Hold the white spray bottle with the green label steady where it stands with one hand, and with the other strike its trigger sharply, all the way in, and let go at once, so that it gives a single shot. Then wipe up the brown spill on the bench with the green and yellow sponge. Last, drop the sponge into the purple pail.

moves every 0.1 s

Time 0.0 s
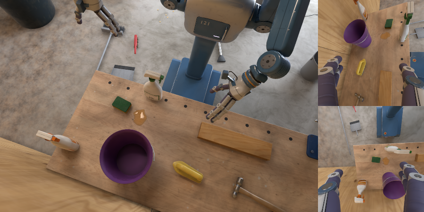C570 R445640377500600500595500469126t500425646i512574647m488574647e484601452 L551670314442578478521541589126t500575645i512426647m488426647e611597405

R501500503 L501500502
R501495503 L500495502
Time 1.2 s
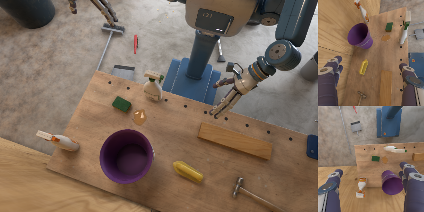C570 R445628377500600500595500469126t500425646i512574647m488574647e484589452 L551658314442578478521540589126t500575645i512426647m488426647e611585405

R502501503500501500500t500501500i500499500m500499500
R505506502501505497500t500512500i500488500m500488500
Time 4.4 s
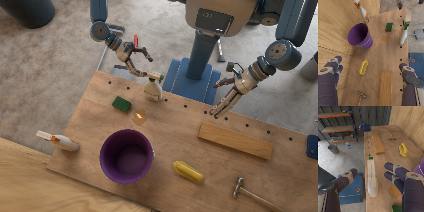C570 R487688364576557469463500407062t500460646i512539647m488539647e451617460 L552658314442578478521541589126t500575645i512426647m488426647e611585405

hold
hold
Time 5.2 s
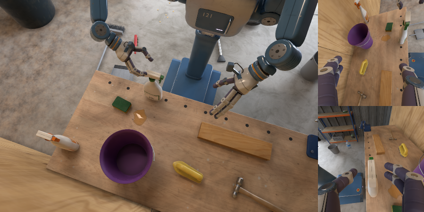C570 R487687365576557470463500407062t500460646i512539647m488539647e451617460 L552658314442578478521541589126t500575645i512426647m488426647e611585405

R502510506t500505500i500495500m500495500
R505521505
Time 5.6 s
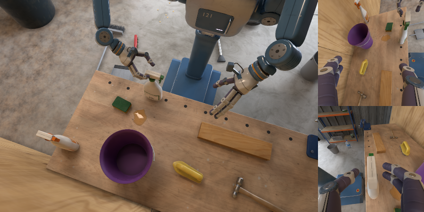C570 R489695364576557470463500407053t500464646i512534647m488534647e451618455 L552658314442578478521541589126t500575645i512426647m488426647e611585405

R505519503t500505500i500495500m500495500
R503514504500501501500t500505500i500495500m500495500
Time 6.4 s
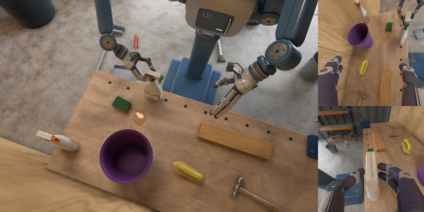C570 R491702363576557469462500407027t500478646i512523647m488523647e451618450 L552658314442578478521541589126t500575645i512426647m488426647e611585405

Rt500506500i500495500m500495500
Rt500506500i500495500m500495500
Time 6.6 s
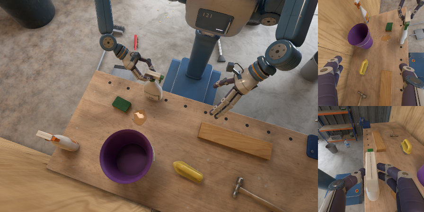C570 R491702363576557469462500407022t500481646i512520647m488520647e451618450 L552658314442578478521540589126t500575645i512426647m488426647e611585405

Rt500501500i500495500m500499500
Rt500512495i500491497m500491497
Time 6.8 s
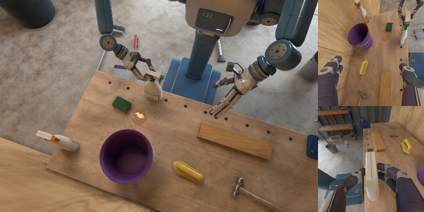C570 R491702363576557469462500408021t500481646i512519647m488520647e451618450 L551658314442578478521541589126t500575645i512426647m488426647e611585405

Rt500523488i500482492m500482492
Rt500532481i500475488m500475488
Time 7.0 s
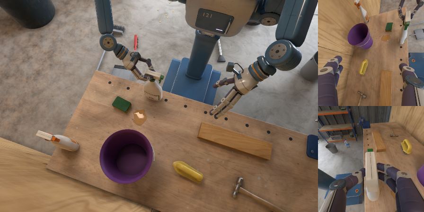C570 R491702363576557469462500407019t500483645i512519647m488519646e451618450 L552658314442578478521540589126t500575645i512426647m488426647e611585405

Rt500531482
Rm500475489
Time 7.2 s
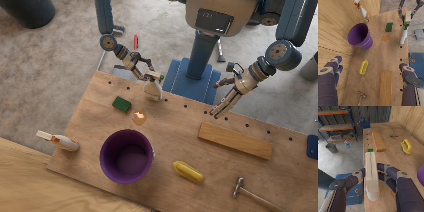C570 R491702363576557469462500407017t500484645i512518646m488519646e451618450 L552658314442578478521540589126t500575645i512426647m488426647e611585405

Rt500530483
hold
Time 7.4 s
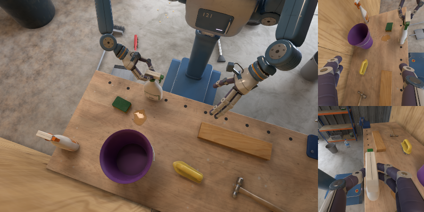C570 R491702363576557469462500407017t500484645i512518646m488519646e451618450 L552658314442578478521541589126t500575645i512426647m488426647e611585405

L499500503t500495500i500506500m500506500
L495507505503503503500t500488500i500512500m500512500
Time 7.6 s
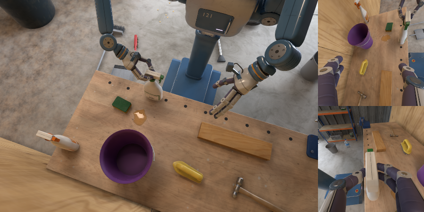C570 R491702363576557469462500407017t500484645i512518646m488519646e451618450 L551658314441578479522540589125t500572646i512430647m488430647e611585405

L490515507507507506500t500488500i500512500m500512500
R498498506501501500500 L486522508511509507500t500490500i500511500m500511500
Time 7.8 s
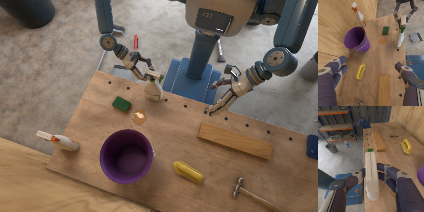C570 R491702363576557469462500408017t500484645i512518646m488519646e451618450 L548662316436576488525536590108t500563646i512438647m488438647e611586401

L484525509513511508500t500493500i500511500m500511500
L483527510513511509500t500495500i500511500m500511500
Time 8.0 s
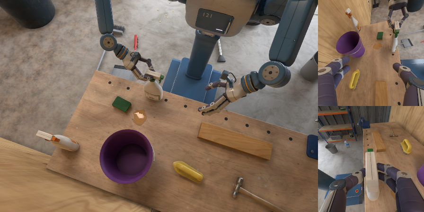C570 R491702363576557468462500408017t500484645i512518646m488519646e451618450 L544668317431573501531528591097t500559646i512445647m488445647e609589394

L483527511513511509500t500495500i500511500m500511500
L484527514513511509500t500494500i500511500m500511500
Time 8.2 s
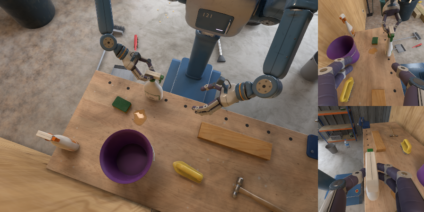C570 R491702363576557468462500408017t500484645i512518646m488519646e451618451 L541673319428569510535523591090t500557646i512450647m488450647e607593386

L484527515513511510500t500492500i500511500m500511500
L484529516512511510500t500491500i500511500m500511500
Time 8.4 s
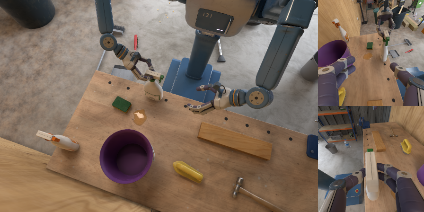C570 R491702363576557468461500408017t500484645i512518646m488519646e451618451 L537681323424560526543515589077t500552646i512458647m488458647e605598379

L485529516512511510500t500491500i500511500m500511500
L484530517513511511500t500491500i500505500m500505500
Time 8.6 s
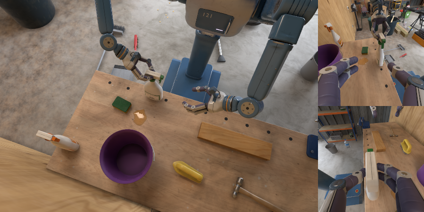C570 R491702363576557468461500408017t500484645i512518646m488519646e451618451 L534686325423554535548512587068t500547646i512462647m488462647e602605372

L484528516512510510500t500491500i500505500m500505500
L484529517513510511500t500491500
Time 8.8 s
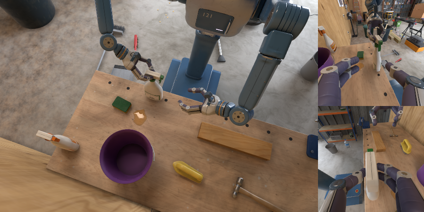C570 R491702363576557468461500408017t500484645i512518646m488519646e451618451 L529693329423542548555507583058t500541646i512466647m488466647e598613366

L484527517513509511500t500498499i500504499m500504499
L485528518513509511500t500487498i500511498m500511498
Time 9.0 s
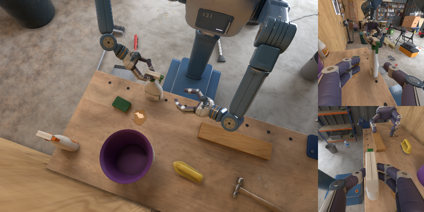C570 R491702363576557468461500408017t500484645i512518646m488519646e451618451 L526699333424530557561503579053t500538646i512468646m488468646e594623361

L486526518512509511500t500496499i500503499m500503499
L487525519512509511500t500487498i500507499m500507499
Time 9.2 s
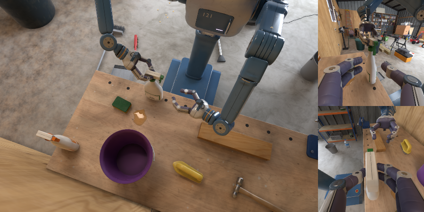C570 R491702363576557468461500408017t500484645i512518646m488519646e451618451 L523705336426518565566501575042t500532645i512472646m488472646e591634357

L486522520512509511500t500502501i500494501m500494501
L483518522510507509500
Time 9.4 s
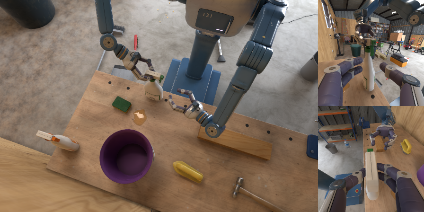C570 R491702363576557468461500408017t500484645i512518646m488519646e451618451 L520709339429508570570500571038t500528644i512473646m488473646e588646355

L480511521507504506500i500494501m500494501
L478505520504502503500
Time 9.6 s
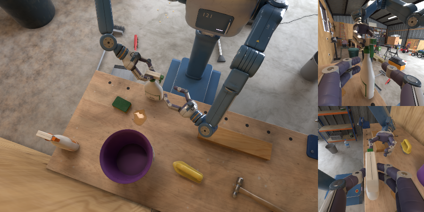C570 R491702363576557468462500408017t500484645i512518646m488519646e451618451 L515712344432500573573500568048t500533646i512468647m488468647e584652356

L480500515
L488498510
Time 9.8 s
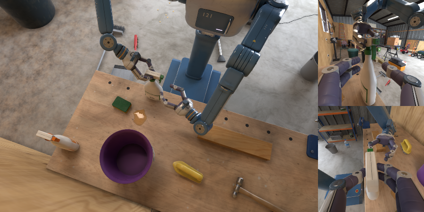C570 R491702363576557468462500408017t500484645i512518646m488519646e451618451 L511712346432500573573499568049t500533646i512467647m488467647e581654357

hold
hold
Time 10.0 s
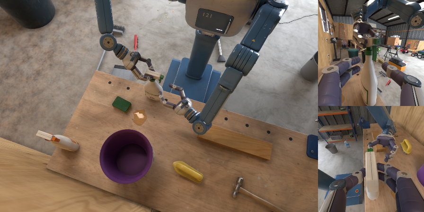C570 R491702363576557468462500408017t500484645i512518646m488519646e451618451 L510712346432500573573500568049t500534646i512467647m488467647e581654358

L502498503
hold
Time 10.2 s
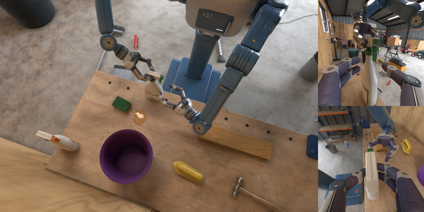C570 R491702363576557469462500408017t500484645i512518646m488519646e451618451 L510712346432500573573500568049t500534646i512467647m488467647e581654358

hold
L501498505
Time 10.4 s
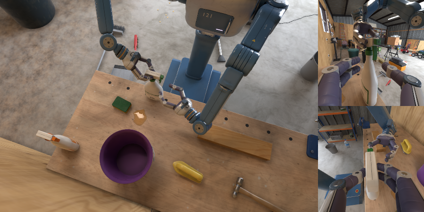C570 R491702363576557469462500408017t500484645i512518646m488519646e451618451 L510712346432500573573500568049t500534646i512467647m488467647e581654358

L501497505
hold
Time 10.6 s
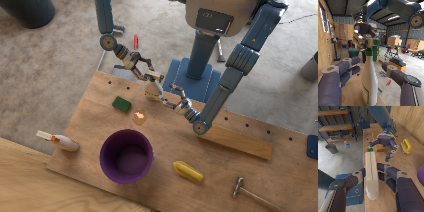C570 R491702363576557469462500408017t500484645i512518646m488519646e451618451 L510712346431500573573500569049t500534646i512467647m488467647e581654358

L502499505
hold
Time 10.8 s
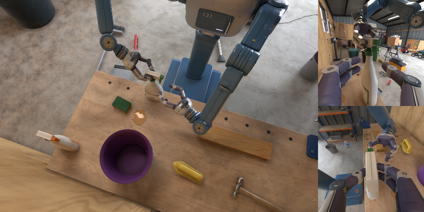C570 R491702363576557469462500408017t500484645i512518646m488519646e451618451 L510712346432500573573500568049t500534646i512467647m488467647e581654358

hold
R503502504 L473498517
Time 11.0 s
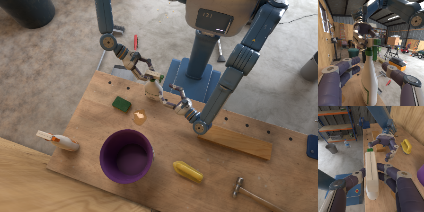C570 R492702363576557468462500408017t500484645i512518646m488519646e451618451 L509712346431500573573500569049t500534646i512467647m488467647e581654358

R507505502 L450497528501501500500
R504505503 L462497524
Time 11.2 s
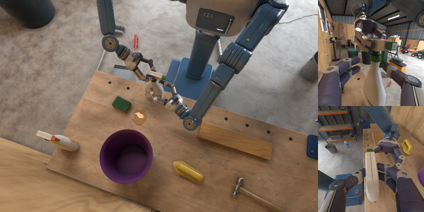C570 R493702362576557469462500408017t500484644i512518646m488519646e453616448 L499712351432500574574499568049t500534646i512467647m488467647e575657362

R499504505 L491496509
R497500506 L526495492
